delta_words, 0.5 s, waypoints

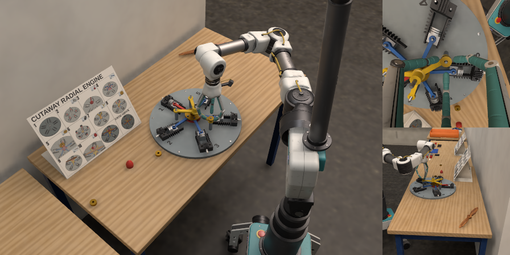R 79 1242 1142, 0 100 0, -19 0 -98, 36, tips 0 -24 199, 21 12 199, -22 12 199. Base. Camera 1346, 0 76 65, 100 1 0

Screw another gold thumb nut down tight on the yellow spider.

R left 84 up 34 near 49 ccw 47 close 1t500500500i500500500m501500500 B500500500
